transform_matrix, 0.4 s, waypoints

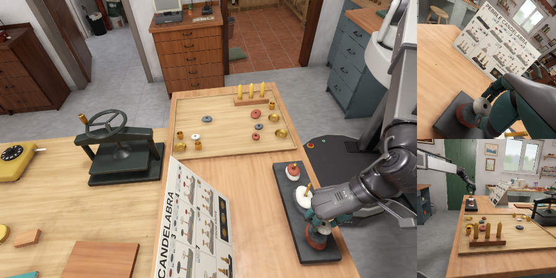R 434 725 927, 0 0 -100, 98 19 0, 33, tips 15 20 122, 24 68 123, 6 68 123, -8 29 64, -17 31 57. Base. Camera 633 1006 1532, 17 -67 -72, -98 -15 -9
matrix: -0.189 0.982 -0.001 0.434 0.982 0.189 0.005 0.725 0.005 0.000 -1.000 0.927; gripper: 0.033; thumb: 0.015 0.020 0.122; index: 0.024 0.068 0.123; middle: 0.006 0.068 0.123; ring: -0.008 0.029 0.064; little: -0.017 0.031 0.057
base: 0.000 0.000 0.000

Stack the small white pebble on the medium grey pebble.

matrix: -0.189 0.982 -0.001 0.433 0.982 0.189 0.005 0.725 0.005 -0.001 -1.000 0.918; gripper: 0.018; thumb: 0.017 0.045 0.115; index: 0.022 0.054 0.120; middle: 0.006 0.056 0.119; ring: -0.008 0.029 0.062; little: -0.016 0.031 0.057
